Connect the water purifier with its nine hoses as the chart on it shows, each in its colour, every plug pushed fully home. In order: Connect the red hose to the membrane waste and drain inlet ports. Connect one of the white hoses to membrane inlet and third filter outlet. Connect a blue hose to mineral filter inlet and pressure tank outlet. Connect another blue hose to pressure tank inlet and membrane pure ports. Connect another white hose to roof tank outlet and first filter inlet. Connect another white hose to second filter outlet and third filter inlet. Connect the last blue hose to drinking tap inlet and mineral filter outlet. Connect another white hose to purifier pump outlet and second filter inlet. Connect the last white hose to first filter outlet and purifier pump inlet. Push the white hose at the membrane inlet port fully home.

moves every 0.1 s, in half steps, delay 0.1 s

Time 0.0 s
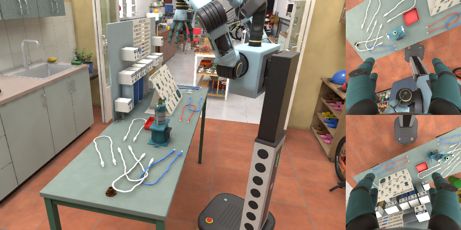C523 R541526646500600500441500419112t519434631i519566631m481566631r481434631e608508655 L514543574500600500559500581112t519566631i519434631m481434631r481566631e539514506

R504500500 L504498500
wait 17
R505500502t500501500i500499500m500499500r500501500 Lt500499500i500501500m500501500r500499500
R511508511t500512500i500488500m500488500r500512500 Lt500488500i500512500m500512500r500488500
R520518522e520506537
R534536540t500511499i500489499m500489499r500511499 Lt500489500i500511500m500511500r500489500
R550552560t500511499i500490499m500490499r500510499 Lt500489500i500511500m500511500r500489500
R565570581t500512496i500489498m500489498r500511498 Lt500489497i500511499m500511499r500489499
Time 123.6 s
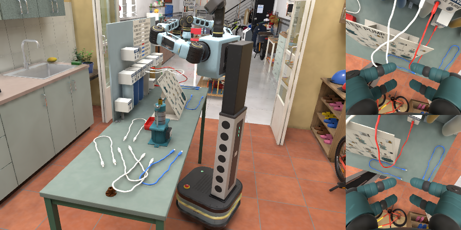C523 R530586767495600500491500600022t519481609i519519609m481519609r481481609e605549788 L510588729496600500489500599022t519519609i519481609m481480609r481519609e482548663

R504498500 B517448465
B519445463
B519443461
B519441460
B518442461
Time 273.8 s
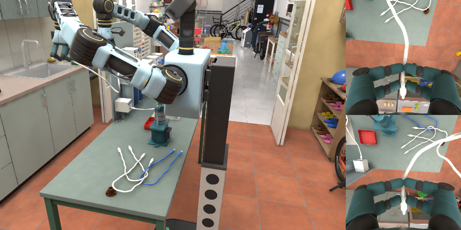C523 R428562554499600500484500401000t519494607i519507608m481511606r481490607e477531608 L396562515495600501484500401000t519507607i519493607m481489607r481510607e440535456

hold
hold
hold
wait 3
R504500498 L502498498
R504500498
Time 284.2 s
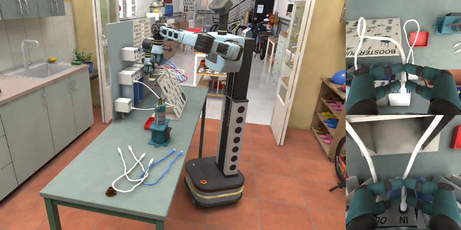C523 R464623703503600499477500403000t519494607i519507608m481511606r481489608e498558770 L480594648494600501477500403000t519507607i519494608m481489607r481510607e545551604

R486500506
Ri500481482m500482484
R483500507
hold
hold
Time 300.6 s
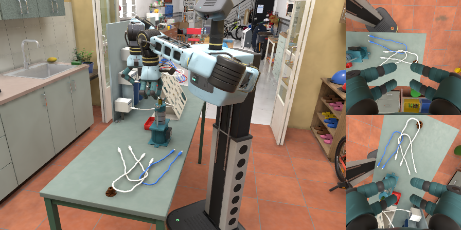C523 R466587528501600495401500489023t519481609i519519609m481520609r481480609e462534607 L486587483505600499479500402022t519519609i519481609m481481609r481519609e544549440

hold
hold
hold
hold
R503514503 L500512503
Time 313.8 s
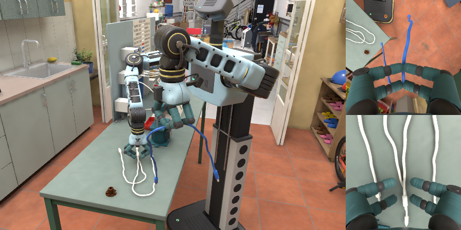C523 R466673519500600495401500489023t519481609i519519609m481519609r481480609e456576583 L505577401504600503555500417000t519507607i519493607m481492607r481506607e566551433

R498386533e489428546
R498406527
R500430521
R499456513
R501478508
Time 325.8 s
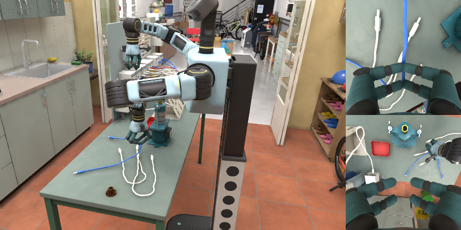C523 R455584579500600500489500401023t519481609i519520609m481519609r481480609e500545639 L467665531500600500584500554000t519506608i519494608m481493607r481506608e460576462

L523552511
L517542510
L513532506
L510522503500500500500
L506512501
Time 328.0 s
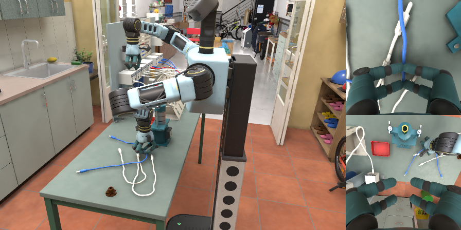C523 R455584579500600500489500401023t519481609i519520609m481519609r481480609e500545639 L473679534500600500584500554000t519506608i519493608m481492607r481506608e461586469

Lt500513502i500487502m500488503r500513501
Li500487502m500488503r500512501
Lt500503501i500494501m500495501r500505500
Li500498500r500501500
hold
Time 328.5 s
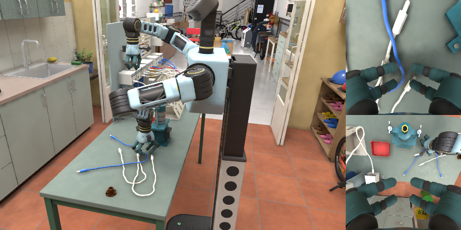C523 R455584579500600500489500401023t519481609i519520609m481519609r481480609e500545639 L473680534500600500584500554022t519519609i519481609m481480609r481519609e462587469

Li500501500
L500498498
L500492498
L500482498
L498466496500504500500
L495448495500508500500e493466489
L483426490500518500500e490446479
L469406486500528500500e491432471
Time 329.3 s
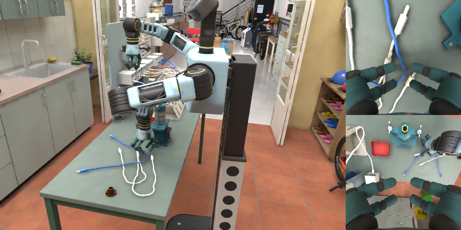C523 R455584579500600500489500401023t519481609i519520609m481519609r481480609e500545639 L473675534500600500585500552022t519519609i519481609m481480609r481519609e461584468

L456390481500540500500
L445382475500550500500
L443390473500552500500
L448404476498548498500
L460426481498538500500
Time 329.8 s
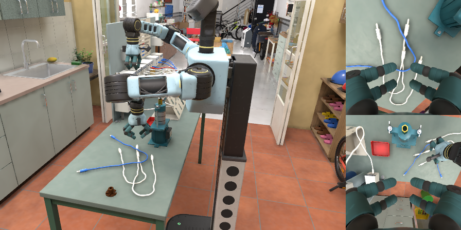C523 R455584579500600500489500401023t519481609i519520609m481519609r481480609e500545639 L463653530499600501597500525022t519519609i519481609m481480609r481519609e460569459

L471448487498526500500
L485470492500514500500
hold
hold
hold
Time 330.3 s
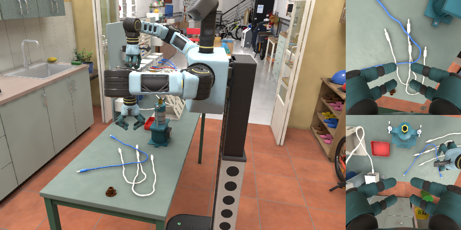C523 R455584579500600500489500401023t519481609i519520609m481519609r481480609e500545639 L457642527500600501600500507022t519519609i519481609m481480609r481519609e461563454

hold
R504502497500506500500 L504486498500504500500
R505510495500514500500 L504468498500508500500e502480496
R501530492500522500500 L506438499500516500500e505468495
R495552489500530500500 L506412497500522500500e509454489
R482584486500536500500 L503390488500532500500
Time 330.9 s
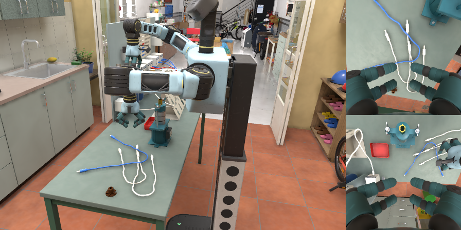C523 R455585579501600500482500402023t519481609i519520609m481519609r481480609e500545639 L457637527500600501600500502022t519519609i519481609m481480609r481519609e462561454

R470610482500540500500 L492378479500542500500
R458632481498538498500 L470384460500554498500
R450644480498536498500e459548475 L449398442500564498500
R446652478498536500500 L423420420500574498500
R444654479498536500500 L402438406502580498500
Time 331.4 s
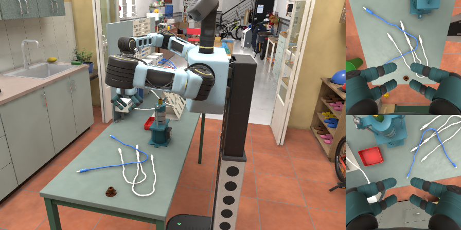C523 R448609575503600499456501410023t519481609i519520609m481519609r481480609e494553636 L454614522500600501595501470022t519519609i519481609m481480609r481519609e466552446

R444654479498536502500 L392450394502584496500
R446650481498534502500 L388456392500584496500e518506466
R452634482498532502500 L399462401500578498500e510502481
R459616485498526502500 L413468415500566500500e505498493
R471586491498520504500 L435476436500550500500
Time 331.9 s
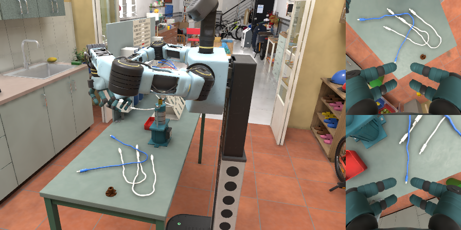C523 R436641571504600498435501424023t519481609i519520609m481519609r481480609e484567627 L431602501504600503562500422022t519519609i519481609m481480609r481519609e471553435

R481560494498514504500 L455482456498536500500
R490532497 L477490475
R496514500500504502500
R500504500 L498498498
hold
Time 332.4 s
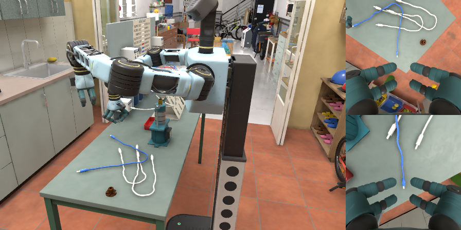C523 R431654569503600497427500432023t519481609i519520609m481519609r481480609e482573622 L422599492505600502540500409022t519519609i519481609m481480609r481519609e472553435

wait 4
L504500502
hold
hold
hold
B500499500
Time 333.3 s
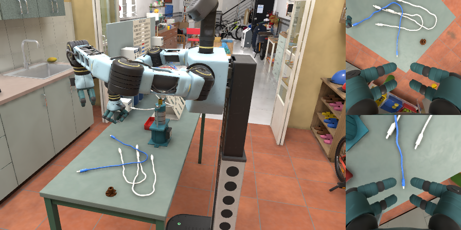C523 R431654569503600497427500432023t519481609i519520609m481519609r481480609e482574622 L422599492505600502540499409022t519519609i519481609m481480609r481519609e471553435

L504498500 B504491505
B510477513
B516466521
B517462522
B514468519
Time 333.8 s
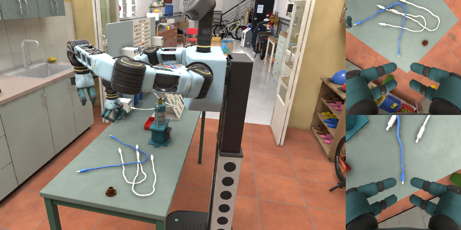C523 R426654575503600497430500429023t519481609i519520609m481519609r481480609e476574628 L420599497505600502545500410022t519519609i519481609m481480609r481519609e472553442

B508481511
hold
hold
hold
L499500504500502500500
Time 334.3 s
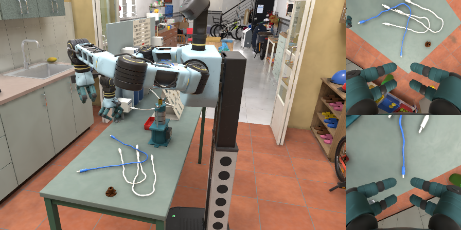C523 R423654578503600497432500427023t519481609i519520609m481519609r481480609e469573634 L419599500504600502547500412022t519519609i519481609m481480609r481519609e473553447

hold
hold
L504498503
hold
hold
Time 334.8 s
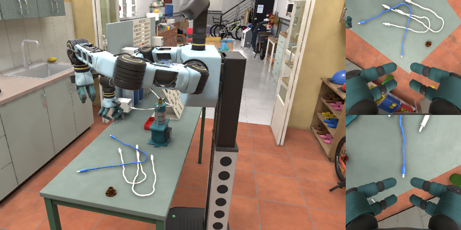C523 R422654579503600497432500427023t519481609i519520609m481519609r481480609e469574635 L418599501505600502546499411022t519519609i519481609m481480609r481519609e472553448

hold
hold
hold
R502506502500502500500 L496498501500502500500
R502510500500504500500 L490498500500504500500
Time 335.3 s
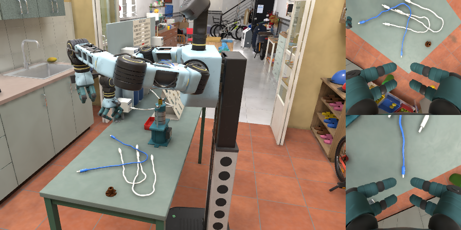C523 R422654579503600497432500427023t519481609i519520609m481519609r481480609e469574634 L419599501505600502546499411022t519519609i519481609m481480609r481519609e472553448

R502516498 L482498501500506500500
R502518500500504500500 L480500500500506502500
R502518500498504500500 L479500502500506502500
R502514502498506500500 L481500502500506502500
L487498502
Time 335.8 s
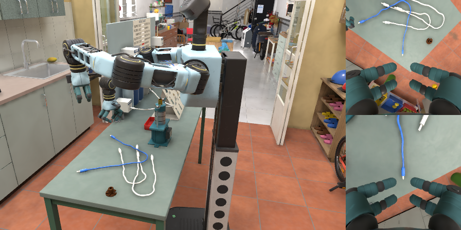C523 R422658578504600496430500429023t519481609i519520609m481519609r481480609e469575634 L414599501505600502542500409022t519519609i519481609m481480609r481519609e470553451

R504504501
hold
hold
hold
hold
R507512497
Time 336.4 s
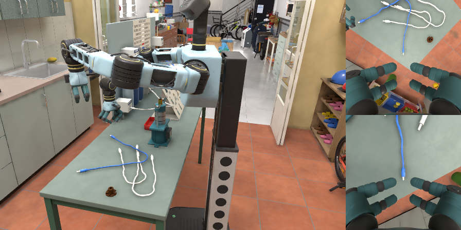C523 R423659578504600496429500430023t519481609i519520609m481519609r481480609e469576634 L413599501504600502541500409022t519519609i519481609m481480609r481519609e470553452

R512530492502500500500
R519556483502498502500
R527576479502498502500
R529590477
R524590480e499544465
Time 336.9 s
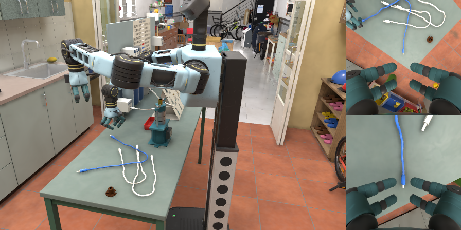C523 R426671575503600497429500429023t519481609i519520609m481519609r481480609e469583630 L413599501504600502541500409022t519519609i519481609m481480609r481519609e470553452

R517582487502500502500
R509570494
R504550499
R504532501t500505500i500495500m500495500r500505500
R504516501
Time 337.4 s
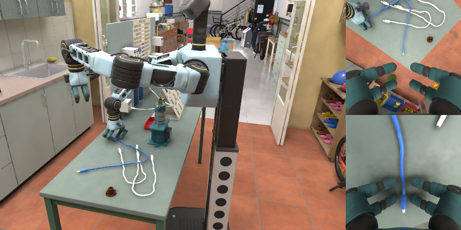C523 R428684573503600498429501429022t519481609i519519609m481519608r481481608e469589625 L413599501504600502541500409022t519519609i519481609m481480609r481519609e470553452

R504512503t500505500i500495500m500496501r500504501
Rt500505500i500495500m500496501r500504501
Rt500504501i500496501m500497502r500503502
R502510502t500504501i500496501m500499502r500501502
Rt500504501i500496501m500502502r500498502
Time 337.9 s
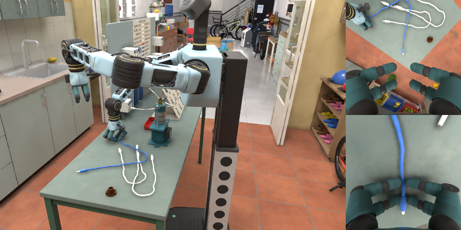C523 R428685573502600498429500429006t519490608i519512608m481512607r481487607e469590624 L413599501504600502541500409022t519519609i519481609m481480609r481519609e469553452

Rt500504501i500496501
Rt500504501i500496501
Rt500502499i500496498m500497499r500503499
Rt500507494i500488491m500488493r500512493
Rt500512489i500481483m500481485r500519485
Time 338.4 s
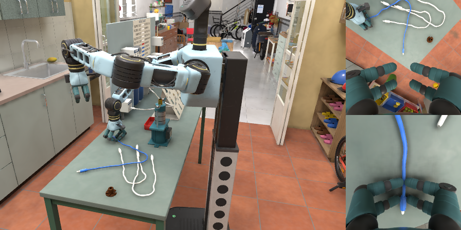C523 R428685573502600498429500429001t518493608i519510608m481512607r481487607e469590624 L413599501504600502541500409022t519519609i519481609m481480609r481519609e469553452

Rt500513488i500480481m500481484r500519484
Rt500512489i500481482r500518485
R504508503
Ri500482483m500483485
Rt500512490
R504498503
R504484503
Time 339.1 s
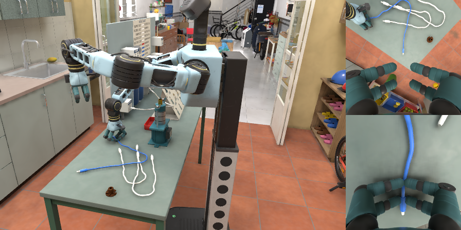C523 R428685573502600498429500429000t519494607i519508607m481510606r481489606e469590624 L413599501504600502541500409022t519519609i519481609m481480609r481519609e470553452

R504468503 L500508500
R502454500 L498520500
R504454501 L494546497
R504460501 L489572494
R502476500 L481606490
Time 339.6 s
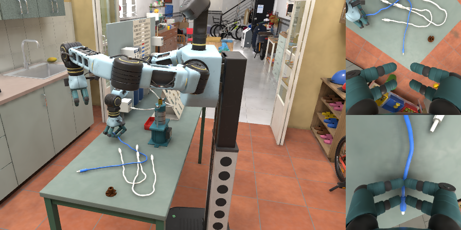C523 R428678573502600498429500429000t519494607i519508607m481510606r481489606e469586627 L412604501505600502541500409022t519519609i519481609m481480609r481519609e469555452

L480632490502500500500e489552506
L481652490e488554510
R502498500 L485660491
L491658492
L495648495
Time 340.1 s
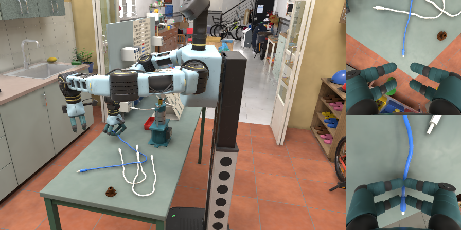C523 R428676573502600498429500429000t519494607i519508607m481510606r481489606e469585628 L407634498505600502541500409022t519519609i519481609m481480609r481519609e467565453

L497626495
L498600498
L500568498
L502540500
L502518500
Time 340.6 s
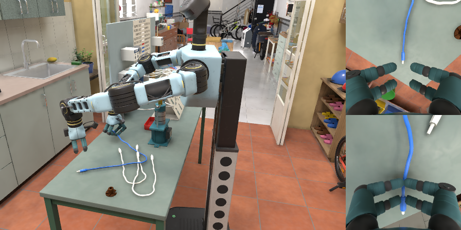C523 R428676573502600498429500429000t519494607i519508607m481510606r481489606e469585628 L406657498505600503541500409022t519519609i519481609m481480609r481519609e465577457

L502506500
hold
hold
hold
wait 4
L507512503
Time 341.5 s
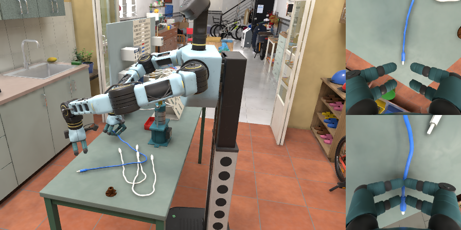C523 R428676573502600498429500429000t519494607i519508607m481510606r481489606e469585628 L406658498505600503541501409022t519519609i519481609m481480609r481519609e465578458

L515530507e496508509
L526558511498502502500
L532578512
L534590513498504502500
L530592512
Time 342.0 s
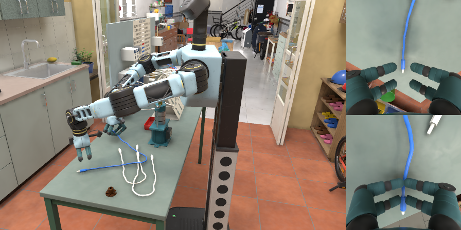C523 R428676573502600498429500429000t519494607i519508607m481510606r481489606e469585628 L410669499504600502541500409022t519519609i519481609m481480609r481519609e465581459

L521582508
L511570504
L506550503
L504532501
L502516500
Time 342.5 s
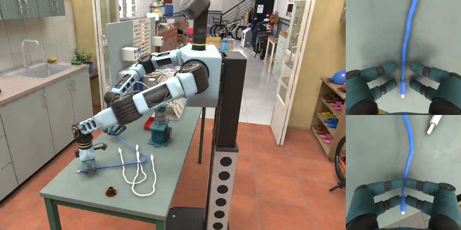C523 R428676573502600498429500429000t519494607i519508607m481510606r481489606e469585628 L413684501504600501540500408022t519519609i519481609m481481608r481519608e466590463

Lt500495500i500505500m500504501r500496501
hold
R500500500 Lt500495500
Lt500496501i500504501m500503502r500497502
Lt500496501i500504501m500503502r500497502
